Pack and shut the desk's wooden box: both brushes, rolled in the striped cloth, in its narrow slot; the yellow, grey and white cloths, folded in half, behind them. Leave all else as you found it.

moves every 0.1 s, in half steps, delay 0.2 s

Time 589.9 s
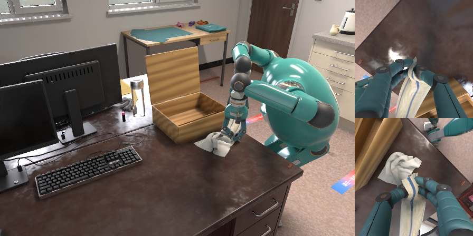C530 R573654530501600500597499475000t500492645i512509647m488511646e589602602 L560654479500600500401500515000t500502645i512490647m488490645e628617457

R495500522498510498500 L478500528500510498500
R494498528500512498500 L471500535498512498500
R493498530499514496500 L466500541498514498500
R491500531499514496500 L466500541499514496500
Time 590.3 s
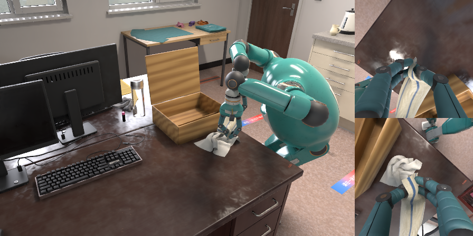C530 R572654534502600499595498469000t500492645i512509647m488511646e586601606 L556654484501600499402501521000t500502645i512490647m488490645e623616457

R491500531499514496500 L466500541499514496500
R493500530499514496500 L467498542500514498500
R493500530499514496500e487490534 L467498542500514498500
R491500531500514498500 L467500542498514498500
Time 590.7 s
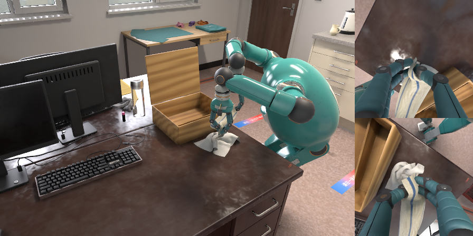C530 R571654541504600498591495459000t500492645i512509647m488511646e582600614 L548655493504600497405504532000t500502645i512491647m488490645e612614460

R490498529500516498500 L469500542498514498500
R490500529499516496500 L469500542500514498500
R490500529497514497500 L469500542499514496500
R488500529497514497500 L469500542499514496500
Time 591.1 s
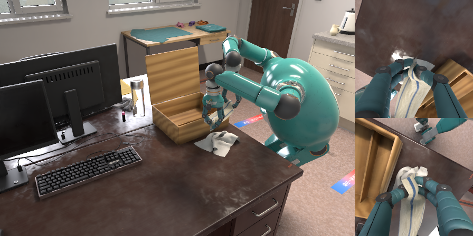C530 R569654547506600496586493449000t500492645i512509647m488511646e579598621 L541654502505600496409506542000t500502645i512491647m488490645e600612464

R488498529499514496500 L469500544498514498500
R488500529499514496500 L469500544498514498500
R488500529497514497500 L471500544497514497500e455492535
R486500530495512497500e492494539 L471502544497514495500e456490539
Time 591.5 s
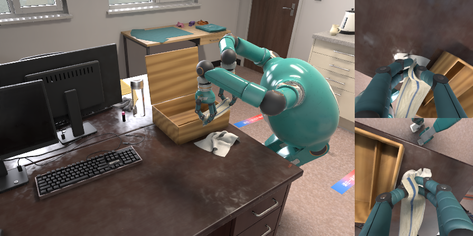C530 R566654554508599494579490440000t500492645i512508647m488511646e576598629 L534654512507600494415509551000t500502645i512491647m488490645e589612470

R486502530495512495500 L471502545495514495500
R488504529494512493500 L471504545493512495500
R488504529494512493500 L471504545493512495500
R486504528495512495500 L471504545495512495500
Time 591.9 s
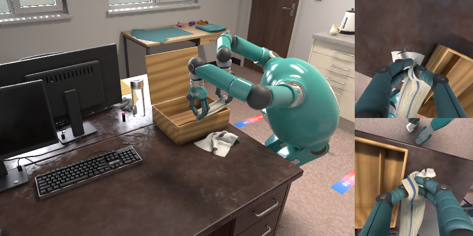C530 R563654560511599489573485433000t500493645i512508647m488511646e574598637 L528655521510599490421514560000t500502645i512491647m488490645e579610478

R486506528495512495500 L471506545495512495500
R486506530495512495500 L471508545495512495500e463494554
R488508529493512495500 L471510545495512495500e468486557
R486508528493514495500 L473508545493512495500e473480560
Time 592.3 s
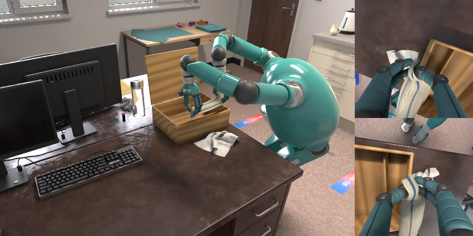C530 R560655566514598484565479427000t500493645i512508647m488511646e572600646 L521656531513598484428520566000t500502645i512491646m488490645e569611489

R486508528494512493500 L473508545493512495500e475482561
R489508525495510495500 L476506540495512497500e478484556
R490508521495510497500 L479506534497510497500e484486549
R491506516497508497500 L485506524497506497500e488494538
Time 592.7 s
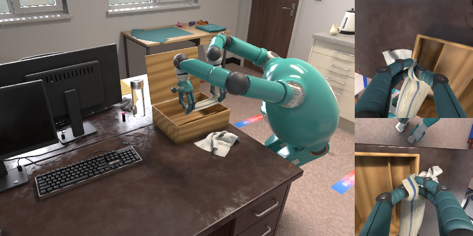C530 R558657572516596478557473423000t500493645i512508647m488511646e571603655 L515658541515596478435527571000t500502645i512491646m488490645e562607503

R494504512 L489504517498504498500
R497500505500502498500
hold
L500500500
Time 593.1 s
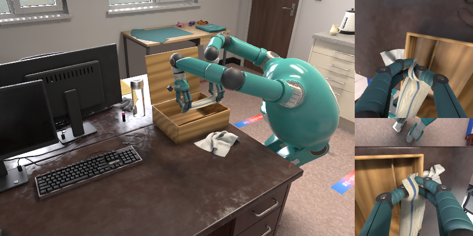C530 R556658575517595475553470421000t500493645i512508647m488511646e571604660 L512659546516596475439529573000t500502645i512491646m488490645e559606511

hold
hold
R500502500 L500500500498500498500
R500502500498500500500 L502502498495500497500e497490515
R500504500498500498500 L502504498490500494500e499490521
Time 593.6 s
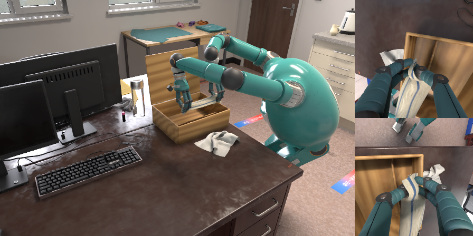C530 R556658575517595475553470421000t500493645i512508647m488511646e571604660 L512659546516596476439529573000t500502645i512491646m488490645e559606511

R502506500497500497500 L502506500488500492500
R502510500495500497500 L502510498486500491500e493496532
R500514500495500497500 L501514496485500489500m500515493e493492541
R500516500495500497500e497508507 L502516498483500489500e492496545
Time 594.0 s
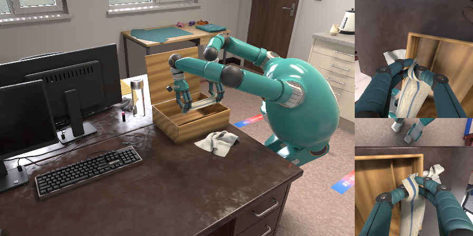C530 R556659575518595473553468421000t500493645i512508647m488511646e570605660 L513660546520593470440536571000t500502645i512491646m488490645e558605515

R502518498495500497500 L502520498483500489500e491502543
R502520500495500497500 L500520500483500489500
R500522500495500495500 L500520500483500489500
R500524500495500497500 L502524498488500491500
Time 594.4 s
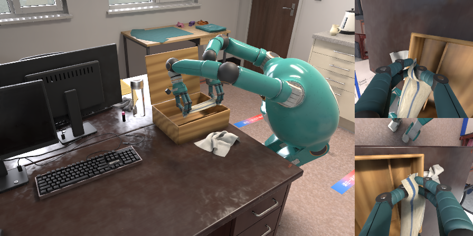C530 R556663575520593470552464423000t500493645i512508647m488511646e570608662 L513663545527587459444549566000t500502645i512491646m488490645e557604525

R502526500496500499500 L502526498490500494500
R502526500 L502524498493500495500
R500524500498502498500 L500522500495500497500
R500518498 L500520500496500499500
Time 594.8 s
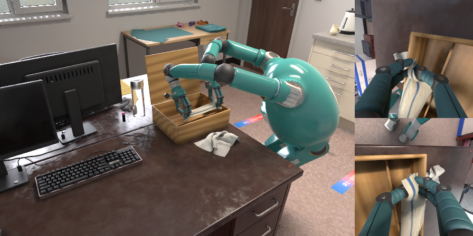C530 R557668575522592467551460424000t500493645i512509647m488511646e568612664 L514668544533580450447559561000t500502645i512491646m488491645e554609531

R500512500 L500514500498500498500
R500508500
hold
R500500500 L500500500
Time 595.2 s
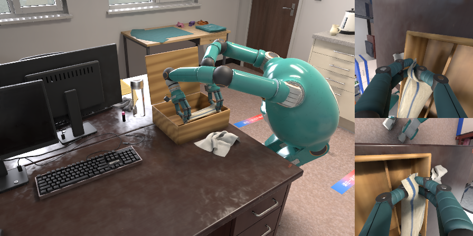C530 R557672574523591465550459424000t500493645i512509647m488511646e568615664 L514672544534578448448562559000t500502645i512491646m488491645e553611532

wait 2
R500500500 L500502500
R500504500 L500504500
R500508500 L500506500
R500508500 L500508500
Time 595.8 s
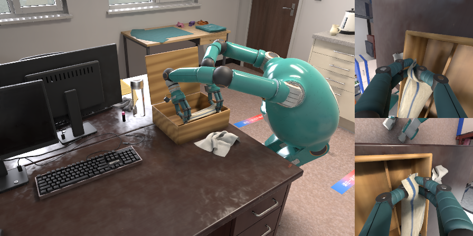C530 R556673574523591465550459424000t500493645i512509647m488511646e568615664 L514673544534578448448562559000t500502645i512491646m488491645e553612532

R500510500e500500498 L500510500
R502510500e500500498 L500510500
R502510500e500500500 L500510500
R500512502 L500510500
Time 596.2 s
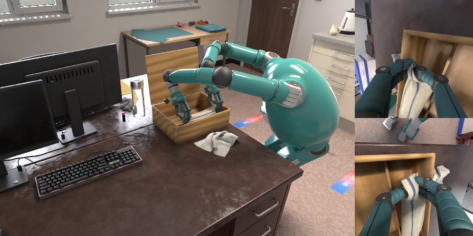C530 R556675574523591465550459424000t500493645i512509647m488511646e568616664 L514675544535578448448562559000t500502645i512491646m488491645e553613532

R500512502 L500510500
R500512500 L500510500
R500510500 L500510500
R500510500 L500510500
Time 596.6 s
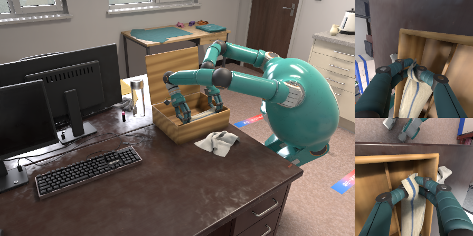C530 R557677575523591465550459424000t500493645i512509647m488511646e567616664 L514677544535578448448562559000t500502645i512491646m488491645e553614532

R500512500 L500510500
R500512500 L500510500
R500510500 L500512500
R500510500 L500510500
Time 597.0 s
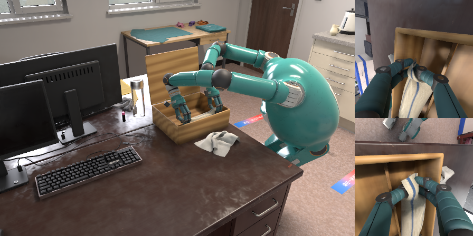C530 R557680574523591465550459424000t500493645i512509647m488511646e567618664 L514679544535578448448562559000t500502645i512491646m488491645e552615532

R500510500 L500510500
R500510500 L500510500
R500508500
L500504498
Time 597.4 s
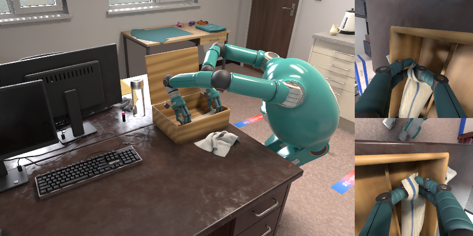C530 R556682574523591465550459424000t500493645i512509647m488511646e567619664 L514682544535578448448562559000t500502645i512491646m488491645e552616532

R500502500
hold
hold
hold
R502502500 L500500500
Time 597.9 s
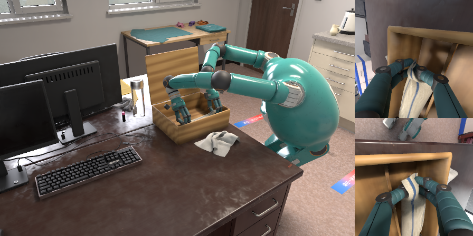C530 R556683574523591465550459424000t500493645i512509647m488511646e567620664 L514682544535578448448562559000t500502645i512491646m488491645e552617532

L500502500
R502504500 L500502498
L502502498
R500502500
hold
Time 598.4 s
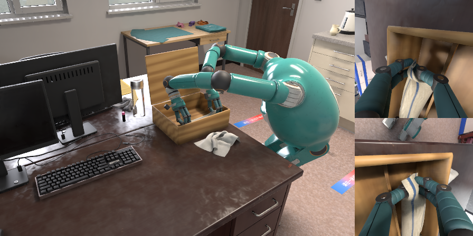C530 R557684574523591465550459424000t500493645i512509647m488511646e567620664 L514683544535578448448562559000t500502645i512491646m488491645e552617532

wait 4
Rt500522488i500481491m500484493 Lt500478486i500519491m500514494
Rt500512494i500489495m500490497 Lt500489493i500512495m500509497
Rt500500499i500498499m500497500 Lt500503499i500503499m500502501
Rt500495501i500503500m500500501 Lt500509500i500499500m500499501
Rt500495501 Lt500509500i500498500m500498501
Rm500501500 Lt500508501i500497501m500498501
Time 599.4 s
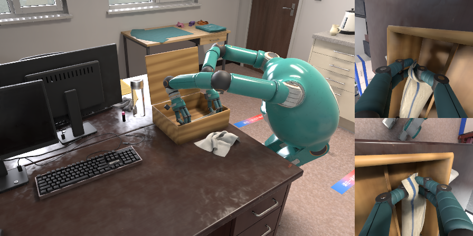C530 R557684574523591465550459424001t500492645i512509647m488511646e567620664 L514683544535578448448562559000t500504645i512491646m488491645e552617532

Rt500494500i500504500m500504500 Lt500506501i500496501m500496501
R498498502 L498500502t500503500i500497500m500497500
Rt500497500 Lt500501500
Rt500501500m500501500
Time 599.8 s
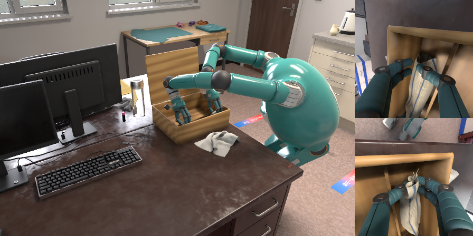C530 R557684574523591465550459424009t500486646i512512647m488512647e567620664 L514683544535578448448562559008t500514646i512489647m488489647e552617532

Rt500498500i500504500m500503500 L500498500t500502500i500497500m500497500
R500498500m500503500 Li500497500
R498496502t500495500i500506500m500506500 L498496502t500504500i500495500m500495500
R497494505 L497496505
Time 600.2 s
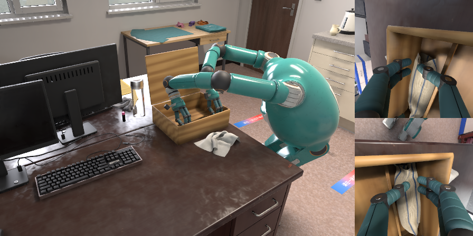C530 R556683575523591465550459424015t500483646i512515647m488515647e567620664 L514683544535578448448562559012t500515645i512487646m488486646e552617532

R497496505 L497496505
hold
hold
hold
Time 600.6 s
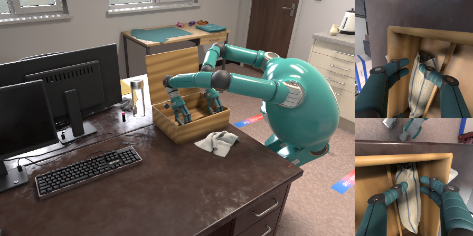C530 R556682575523591465550459424025t500479646i512521647m488520647e567620665 L513682545535578448448562559020t500519645i512482646m488482646e552617533

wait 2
R500492500 L498494500
R500484500 L498486502
R498474500e503480497 L499476504
R498468502 L497470505502500502500
R498460502502498502500 L497462505505500505500
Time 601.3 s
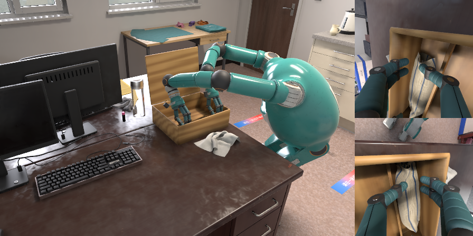C530 R556681575523591465550459424026t500478646i512521647m488521647e567619665 L513680545535578448448562559021t500519645i512482646m488481646e552616534

R500456502504498501500i500499500m500499500 L499458504510500506500
R500454500507500505500 L499456504517500511500
R498458500510500506500t500502500 L498454502522500514500
R498456500510500508500t500501500i500499500m500499500 L500454502522500514500e523456456
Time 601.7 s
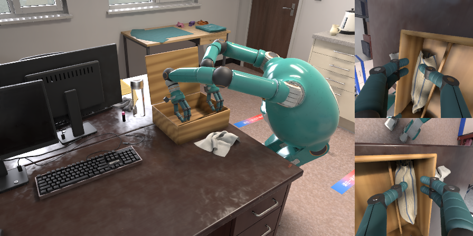C530 R556672576522592467551460424026t500478646i512521647m488521647e568614664 L513673546532581451447558561021t500519645i512482646m488481646e553611532

R500458500510500508500t500502500e511462483 L502458502522500514500
R500462500510500506500i500499500m500499500e511466485 L502462502520500514500
R500470500509500504500i500499500e511468483 L502466500517500512500
R500478500507500503500e508478488 L500476500514500507500
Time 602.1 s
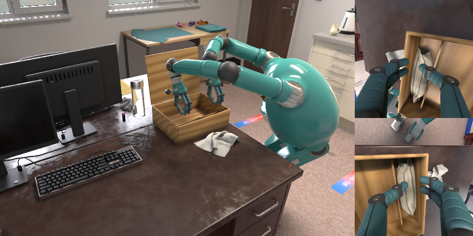C530 R555663576517595474553469421023t500480646i512520647m488520647e570607661 L512663547523591465441542570021t500519645i512482646m488481646e558602522

R498484500505500503500e505488493 L500484500509500504500
L500492500505500503500
hold
hold
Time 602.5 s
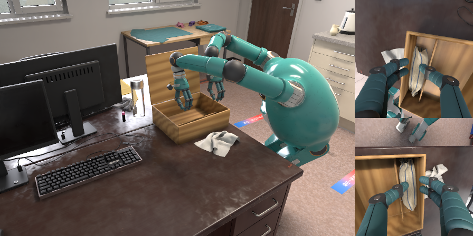C530 R555658576515597479554474420022t500480646i512519647m488519647e572602658 L512658547517595475439530573021t500519645i512482646m488481646e561599515

R500500502
hold
R503496503500498502500 L506498501500498502500
R504492507503494505500 L511494502503496505500t500501500i500499500
R507486513506490509500 L518486500506492509500
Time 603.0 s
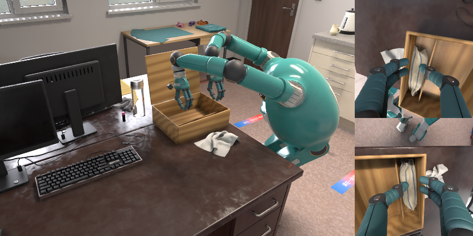C530 R555657577514597479554475420022t500480646i512519647m488519647e572602659 L513657547516596475439529573021t500519645i512482646m488481646e561598515

R510484518507488511500t500499500 L525482501509490510500m500499500
R512480524509484512500 L531478501511488514500
R512476526509482514500i500501500m500501500 L535476502512486516500t500501500i500499500
R514474527510482516500 L537476502512486516500m500499500
